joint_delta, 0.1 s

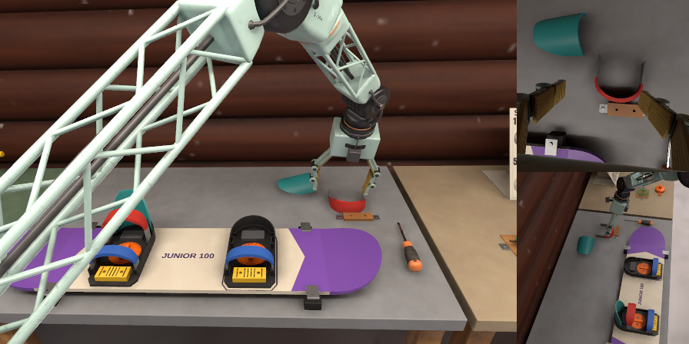R joints 38 55 75 19 41 -47, 867 -566 91, 27 6 -96, -8 -99 -8, 142. Torso joints 145. Camera -93 -367 717, 86 5 -51, 4 -100 -3

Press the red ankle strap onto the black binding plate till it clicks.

R502509516561401443500
